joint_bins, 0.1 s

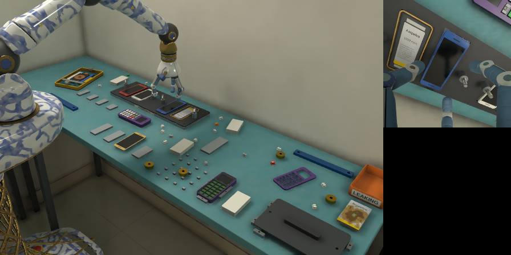R joints 5 57 -15 73 17 51 -110, 625 -130 870, 2 1 -100, 6 100 1, 78, tips 0 -47 147, 41 23 147, -41 24 147. Torso joints 581. Base. Camera -365 -1036 1516, 67 53 -51, 63 -77 2

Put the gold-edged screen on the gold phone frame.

125 121 121 139 135 126 146 145 128 128 128 128 128 128 128 128 128 128 128 128 128
